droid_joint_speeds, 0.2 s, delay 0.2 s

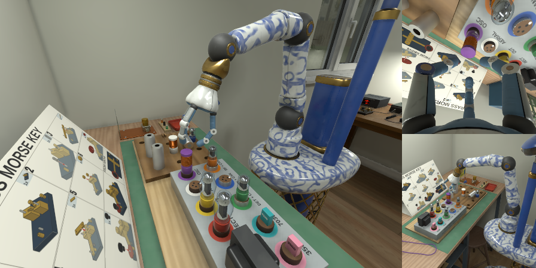R joints -9 8 2 99 -1 49 -86, 553 97 197, 40 8 -92, -13 99 2, 47, tips 0 -31 147, 27 16 147, -27 16 147. Torso joints 576. Base. Camera 704 531 434, -36 -83 -44, -92 39 1

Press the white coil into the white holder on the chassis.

[0.36, 0.09, -0.12, 0.00, 0.00, 0.04, -1.20, 0.67, 0.000, 0.000, 0.000, 0.000, 0.000, 0.000, 0.000, 0.000, 0.000, 0.000, 0.000, 0.000, 0.00]
